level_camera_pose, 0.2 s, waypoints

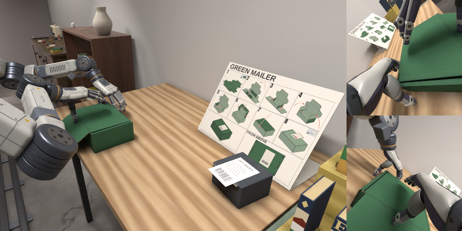R -325 386 836, 31 91 27, 68 -41 61, 96, tips 15 -17 120, 22 105 124, 4 106 125, -13 107 122, -28 104 102. L -284 444 961, 7 100 -5, -86 9 51, 96, tips 15 10 123, 21 -104 125, 4 -104 125, -13 -104 122, -28 -103 103. Base. Camera 1293, 0 44 90, 100 0 0
R419597459531591527568459561096t500500500i500500500m500500500r500500500l500500500 L429611490507600495414509551096t500500500i500500500m500500500r500500500l500500500 B500500500

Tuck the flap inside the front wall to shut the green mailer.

R421596460528593525569462562096t501510503m500499500l499500501 Lt499501501m499501501r500501500l500500501
